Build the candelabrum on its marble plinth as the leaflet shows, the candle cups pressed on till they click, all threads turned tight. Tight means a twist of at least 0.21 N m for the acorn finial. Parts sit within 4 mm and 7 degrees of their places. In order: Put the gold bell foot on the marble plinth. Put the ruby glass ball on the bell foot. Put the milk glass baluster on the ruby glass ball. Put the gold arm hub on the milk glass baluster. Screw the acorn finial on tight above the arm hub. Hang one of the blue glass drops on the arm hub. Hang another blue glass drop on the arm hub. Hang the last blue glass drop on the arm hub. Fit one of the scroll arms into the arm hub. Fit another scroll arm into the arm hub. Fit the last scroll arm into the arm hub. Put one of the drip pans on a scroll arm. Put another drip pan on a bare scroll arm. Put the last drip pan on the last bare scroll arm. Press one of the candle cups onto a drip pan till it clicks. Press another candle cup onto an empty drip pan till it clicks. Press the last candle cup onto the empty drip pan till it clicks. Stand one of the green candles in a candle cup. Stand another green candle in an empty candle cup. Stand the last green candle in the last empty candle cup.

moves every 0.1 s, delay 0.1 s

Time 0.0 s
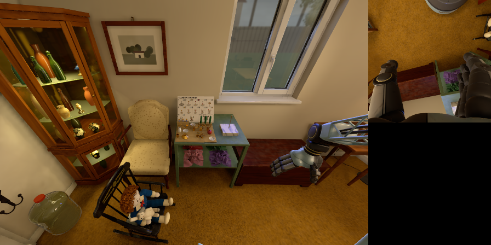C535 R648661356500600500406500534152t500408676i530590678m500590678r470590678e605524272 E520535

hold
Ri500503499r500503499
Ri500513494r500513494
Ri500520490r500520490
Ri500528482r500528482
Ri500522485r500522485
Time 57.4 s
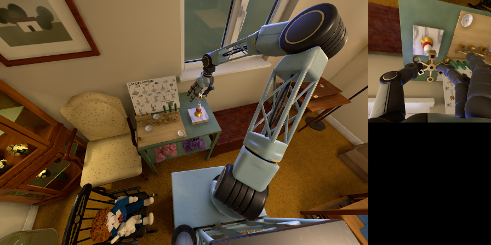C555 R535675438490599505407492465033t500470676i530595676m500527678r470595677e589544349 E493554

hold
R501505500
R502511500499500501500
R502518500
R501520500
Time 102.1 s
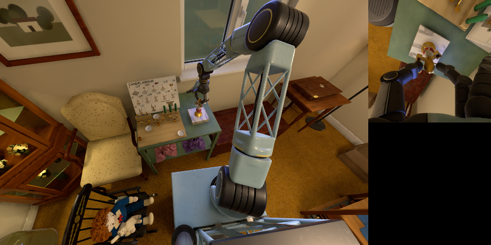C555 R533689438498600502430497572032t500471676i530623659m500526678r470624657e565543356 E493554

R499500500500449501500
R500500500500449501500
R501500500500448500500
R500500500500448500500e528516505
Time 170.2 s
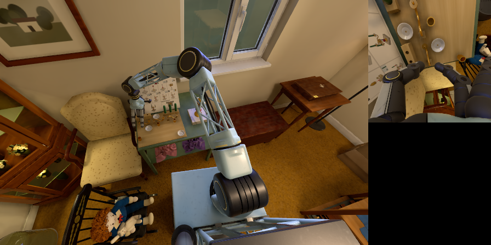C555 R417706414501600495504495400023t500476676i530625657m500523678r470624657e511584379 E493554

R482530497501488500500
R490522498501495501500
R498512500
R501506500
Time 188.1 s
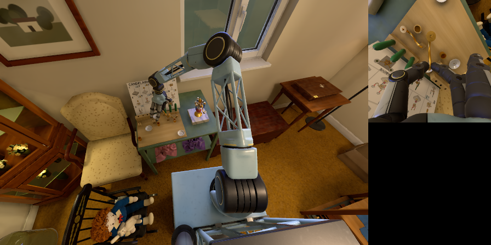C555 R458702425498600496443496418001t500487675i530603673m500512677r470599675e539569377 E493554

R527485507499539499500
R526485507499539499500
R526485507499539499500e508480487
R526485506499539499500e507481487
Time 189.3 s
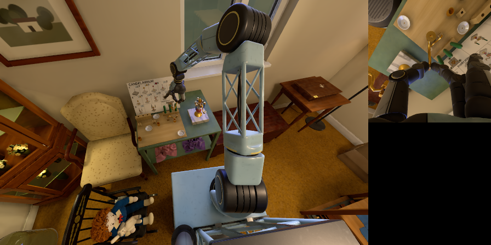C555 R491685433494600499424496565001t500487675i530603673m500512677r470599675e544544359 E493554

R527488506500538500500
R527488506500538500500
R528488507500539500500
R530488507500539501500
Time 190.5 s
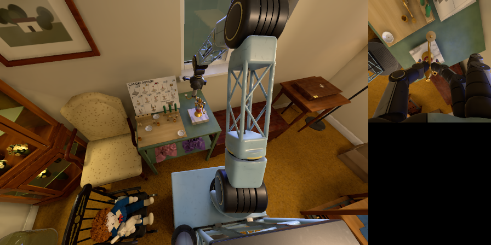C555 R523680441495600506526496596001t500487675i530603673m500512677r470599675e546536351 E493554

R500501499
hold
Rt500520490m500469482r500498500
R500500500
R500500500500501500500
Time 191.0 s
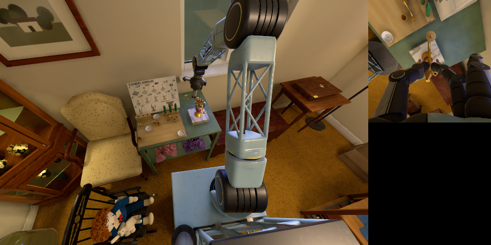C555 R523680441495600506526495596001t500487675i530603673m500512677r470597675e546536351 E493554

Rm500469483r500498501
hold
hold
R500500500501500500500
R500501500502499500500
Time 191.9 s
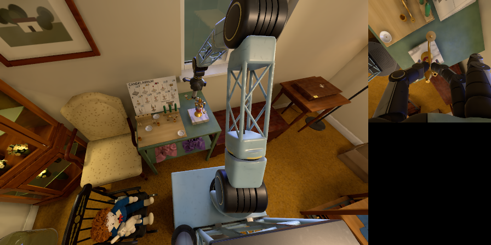C555 R523681441495600508526493596001t500487675i530603673m500512677r470595676e545536351 E493554

R500503500
R500504499
R500505500
R501506500
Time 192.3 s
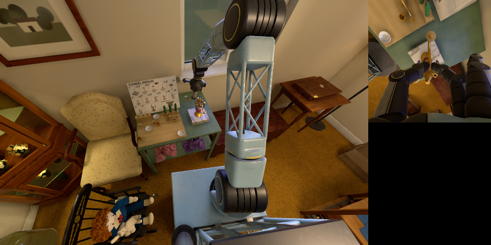C555 R522683441495600508526493596001t500487675i530603674m500512677r470595676e545537352 E493554

R501504500
hold
R500499499501500500500
hold
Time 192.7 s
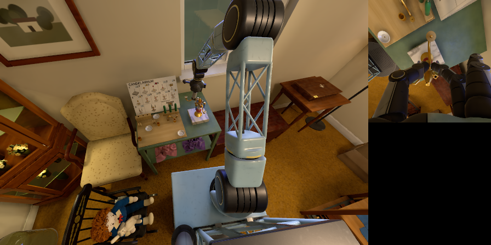C555 R523685441495600508526494596001t500487675i530603674m500512677r470595676e545538353 E493554

hold
hold
hold
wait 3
R500504500
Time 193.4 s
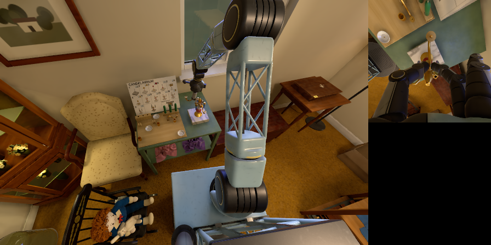C555 R523685441496600509526493596001t500487675i530603674m500512677r470595676e545537352 E493554

R500508500
R500510500
R500508500
R500505499
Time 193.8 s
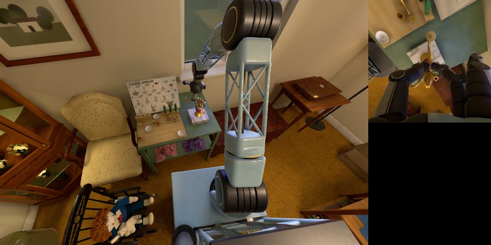C555 R523688441495600509526493596001t500487675i530603674m500512677r470595676e545539354 E493554

hold
hold
hold
Rt500510496i500503498m500483493
Rt500499500i500501500m500499500
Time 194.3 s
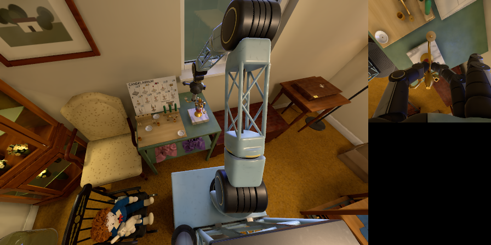C555 R523689441496600509526493596001t500487675i530603674m500512677r470595676e544539354 E493554

Rm500501500
hold
Rt500500499m500500499
Rt500499500m500500499r500502499
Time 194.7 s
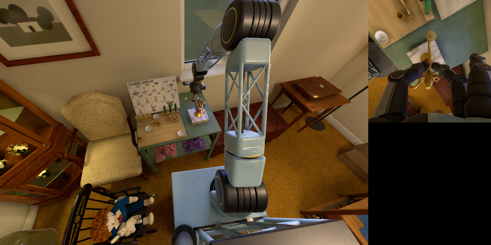C555 R523689441495600509526493596006t500485676i530603673m500514678r470595676e545539354 E493554

Rt500496500i500503498m500502500r500505497
Rt500496500m500503500
Rm500502500r500504498
R500500500i500510493r500511494
Ri500513490r500514492
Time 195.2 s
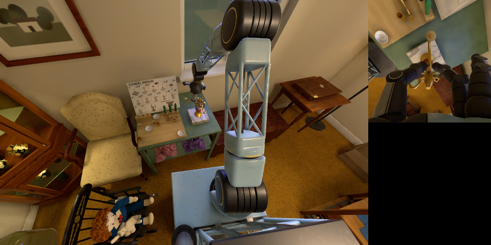C555 R523689441495600509526493596011t500482676i530606672m500516678r470599674e545539354 E493554

Ri500512491r500516490
Ri500511491r500513491
Ri500508494r500511492
Rr500508493
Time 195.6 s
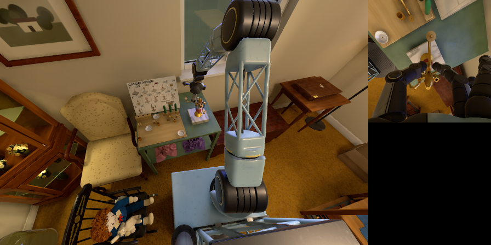C555 R523689441495600509526493596012t500481676i530619662m500517678r470616664e545539354 E493554

R500498500t500497500i500503498m500503500r500505496
R500488500500499500500t500494500m500506500r500503497
R498477500500496500500
R489471498500485500500i500501499
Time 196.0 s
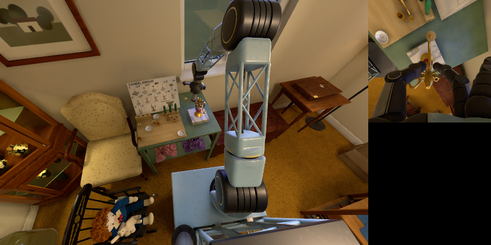C555 R523687441495600509526493596016t500479676i530624658m500519677r470624657e545538353 E493554

R480474495499474500500
R475486494499465499500
R474496494499461499500
R475504495500459499500
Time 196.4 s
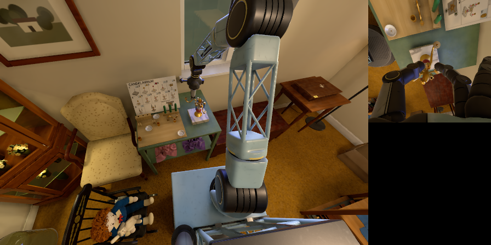C555 R516678440494600507495493600024t500475676i530623659m500522678r470624657e547535350 E493554

R476507495500458500500
R477510495500458500500
R478510495500458500500
R478512495500458499500e510517516
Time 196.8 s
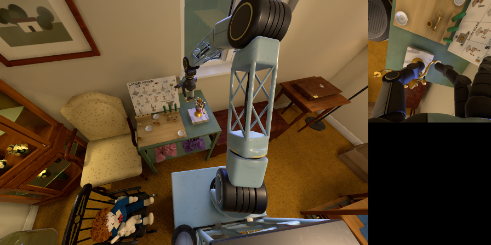C555 R506680437492600503440493580024t500475676i530623659m500522678r470624657e550539354 E493554

R478512495500459499500
R478513495500459500500
R478512495500459500500
R479513495500458500500
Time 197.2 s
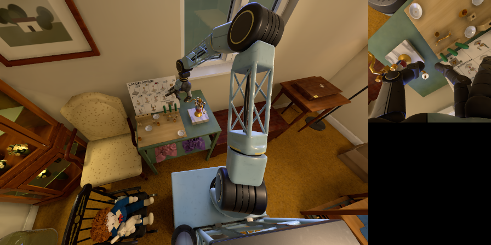C555 R497685435494600498406494533024t500475676i530623658m500522678r470624657e553546360 E493554

R479514495501458500500
R480514496501458500500
R480514495501458500500
R480515495501458501500
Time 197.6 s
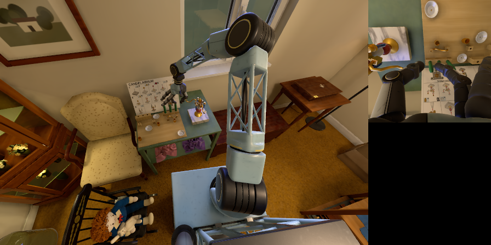C555 R489690433496600496403495475024t500475676i530623658m500522678r470624657e554553366 E493554

R480516495501459501500
R481516496501459501500
R481517496501458501500
R482518496501458501500e501525516
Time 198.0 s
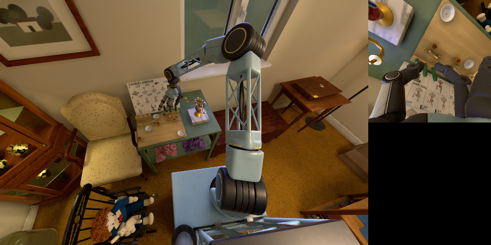C555 R481696432498600495434495425024t500475676i530623658m500522678r470624657e554561373 E493554

R483519495501459501500e500526515
R484522495501459501500e498527515
R484525496501460501500e496527514
R485529497500466501500e494528514
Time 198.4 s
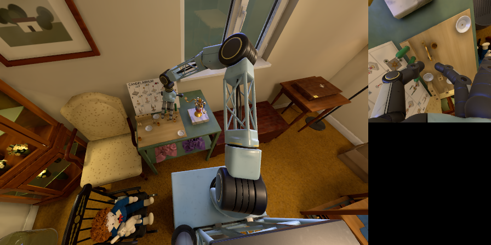C555 R474704430500600495487495401024t500475676i530623658m500522678r470624657e554571379 E493554

R488532497500474500500e493528513
R492528498501485500500e493522510
R496521499501494500500e495514506
R500512499e498507503
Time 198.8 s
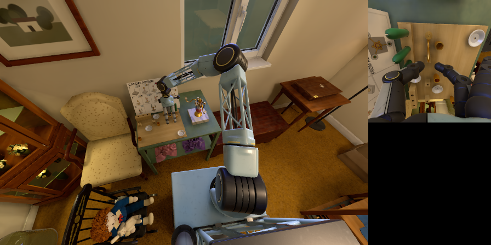C555 R469716429502600495525495403024t500475676i530623658m500522678r470624657e551583384 E493554

R500506500e499502501
R500502500
R500501500
hold
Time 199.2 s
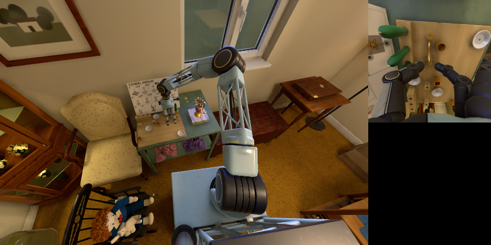C555 R469720429502600496526496403024t500475676i530623658m500522678r470624657e550585385 E493554

hold
hold
R500508499
R500516499500500501500
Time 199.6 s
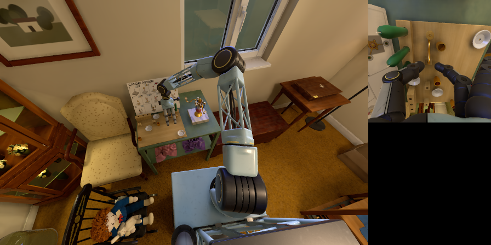C555 R469720429502600496526496403024t500475676i530623658m500522678r470624657e550585385 E493554

R500520499
R501516501
R500509500
hold
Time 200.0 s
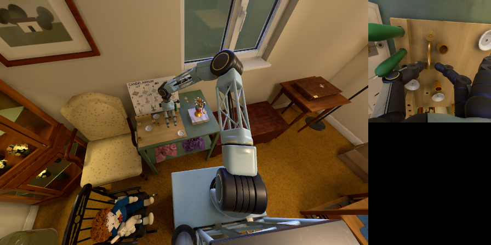C555 R469727429501600496526496403024t500475676i530623658m500522678r470624657e550589386 E493554

hold
Rt500501500m500499500
Rt500504500m500496500
hold
Rt500504500m500496500
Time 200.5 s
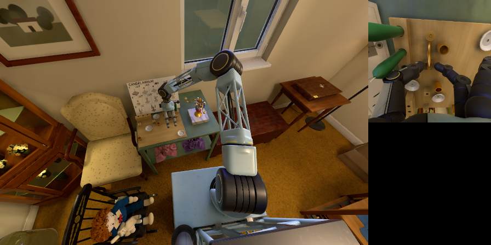C555 R469728429501600496526496403020t500477676i530623658m500521678r470624657e549589386 E493554

Rt500504500m500496500
Rt500504500m500496500
Rt500504500m500496500
Rt500504500m500496500
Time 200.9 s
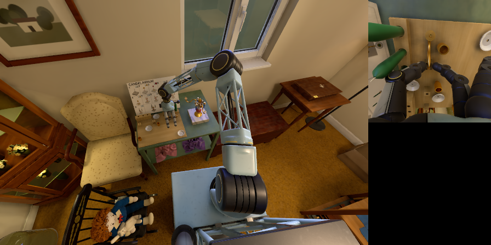C555 R469728429501600496526496403011t500481676i530623658m500516678r470624657e549589386 E493554

Rt500504500m500496500
Rt500499500m500496500
Rm500496500
Rt500504499i500501499m500495498r500500501
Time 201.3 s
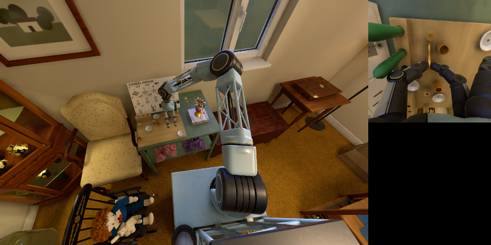C555 R469728429501600496526496403006t500483676i530623658m500512678r470624657e549589386 E493554

Rt500513495i500498501m500484492r500496503
Rt500521491i500494505m500474486r500493506
Rt500522490i500492506m500471484r500493506
Ri500493505m500471484r500492506
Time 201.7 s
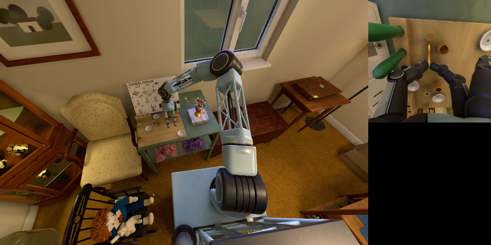C555 R469728429501600496526496403002t500485675i530616664m500510677r470620661e549589386 E493554

Ri500495503r500492506
Ri500499501r500492506
Ri500501499r500492505
Rr500492505
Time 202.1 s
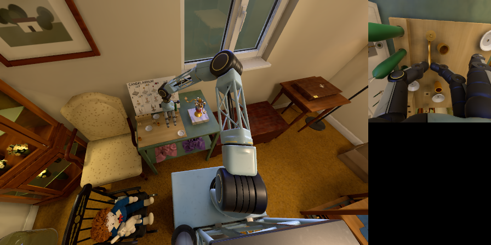C555 R469728429501600496526496403001t500486675i530606672m500510677r470611667e549589386 E493554

R501495500r500492505
R501488500r500492505
R501478500500502500500r500491504
R501469500500504500500
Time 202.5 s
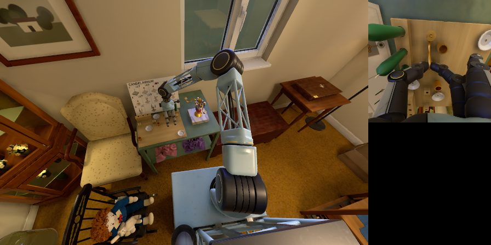C555 R469725429501600496526496403001t500486675i530603674m500511677r470602673e550588386 E493554

R502463501500512500500
R505461501500523499500r500498501
R508463502499533499500e504471486
R509467502499538499500e504473486
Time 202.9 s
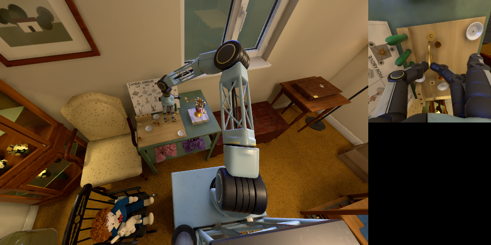C555 R471710429500600496503496400001t500486675i530603674m500511677r470596675e551578382 E493554

R511473503499540500500
R511477503500541499500
R512479502500542499500
R512480502499542499500
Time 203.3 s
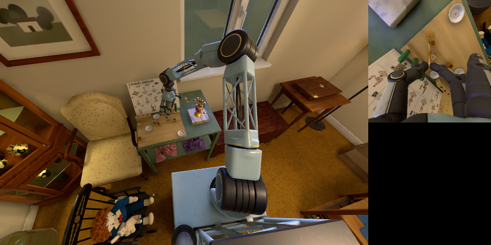C555 R475700430498600497449496414001t500486675i530603674m500511677r470595676e552566376 E493554

R514481503499542499500
R514482504499542500500
R514483503499542500500
R515483503499542499500
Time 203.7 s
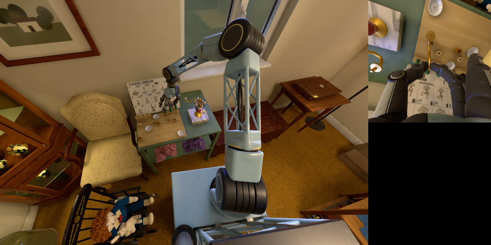C555 R480692431496600497410496458001t500486675i530603674m500511677r470595676e550556369 E493554

R516484504499541499500e496481485
R516484504499541499500e497482485
R518485504499542500500e496482484
R517485504500542500500e494482484
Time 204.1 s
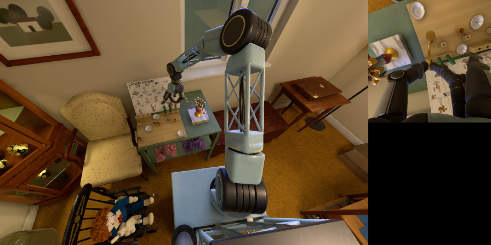C555 R486686433496600498401496515001t500486675i530603674m500511677r470595676e548548363 E493554

R517486504500542500500
R518487504499542500500
R519488504499542500500
R519487504500542500500
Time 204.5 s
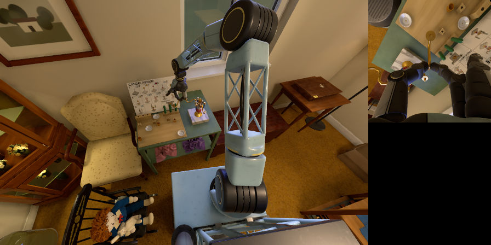C555 R493681435495600501427496568001t500486675i530602674m500511677r470595676e546542357 E493554

R519488504500542500500
R519488504500542500500
R520489505500542500500
R519490504500542500500
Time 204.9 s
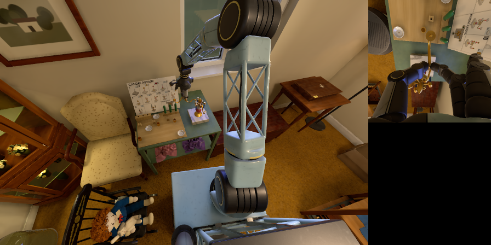C555 R501676436496600503477496597001t500486675i530602674m500511677r470595676e542536351 E493554

R520490504500542500500
R520490505500542500500
R520491505500542500500
R520491505500542500500e491496493
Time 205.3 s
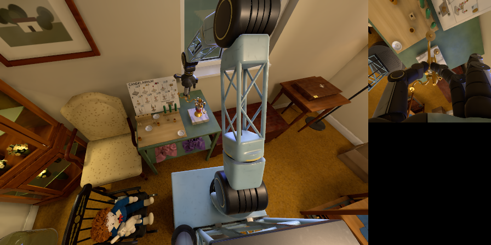C555 R509672438498600505536496593001t500486675i530602674m500511677r470595676e537533347 E493554

R520491505500542500500e491496493
R521492505500542499500e490497494
R521493505501542499500
R520494505501542499500
